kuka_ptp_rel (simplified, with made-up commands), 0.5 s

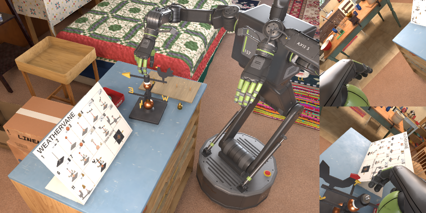R joints 67 65 -50 108 79 -73 12, 499 -280 269, 1 3 -100, 90 44 2, 52, tips 15 13 124, 24 80 126, 6 80 125, -10 41 65, -22 40 59. L joints 125 49 -88 129 89 -102 94, 383 179 389, 0 0 -100, -95 -31 0, 96, tips 15 12 123, 21 -106 124, 4 -106 125, -13 -107 122, -28 -104 102. Torso joints 429. Base. Camera 1077 639 1059, -42 -59 -69, -81 58 -1

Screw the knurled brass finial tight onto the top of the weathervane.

R: PTP_REL {A1 -7.86, A2 12.73, A3 2.92, A4 7.73, A5 12.37, A6 7.22, A7 -14.26}
R: GRIP(52.4)
R: SET_ring({ring_x 0.0, ring_y -1.0, ring_z 0.6})
R: SET_little({little_x 0.9, little_y -1.0, little_z 0.5})
L: PTP_REL {A1 -0.10, A2 0.03, A3 -0.07, A4 -0.14, A5 -0.13, A6 0.08, A7 -0.16}
